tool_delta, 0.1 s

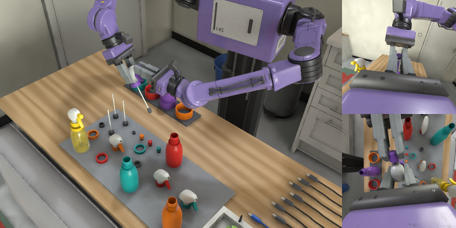R -128 689 952, 42 87 -27, -54 1 -84, 28. L -98 638 933, -84 -10 53, 54 1 84, 14. Base. Camera 945, 0 67 74, 100 0 0

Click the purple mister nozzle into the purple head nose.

R505499500500500500472 L493500508500500500486 B500500500
